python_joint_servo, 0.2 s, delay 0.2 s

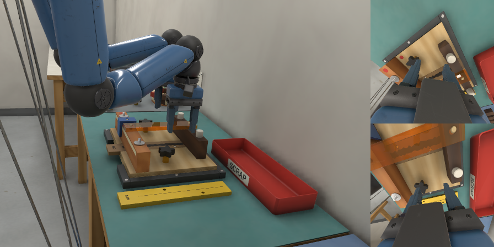R joints -17 0 111 0 -111 -56, 413 -117 1003, 0 0 -100, 95 -31 0, 57. L joints -19 11 97 0 -109 52, 478 80 1002, 0 0 -100, 55 -84 0, 58. Torso joints 845. Base. Camera -86 -838 1326, 55 77 -33, 83 -55 10
right.servo_j([-0.291, 0.003, 1.937, -0.003, -1.943, -0.969])
right.gripper.move(0.057)
left.servo_j([-0.329, 0.200, 1.692, -0.002, -1.896, 0.907])
left.gripper.move(0.058)
torso.move(0.845)
base.move(0.000, 0.000, 0.000)

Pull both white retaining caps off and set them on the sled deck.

right.servo_j([-0.269, 0.100, 1.825, -0.002, -1.921, -0.217])
left.servo_j([-0.346, 0.318, 1.511, -0.001, -1.832, 0.198])
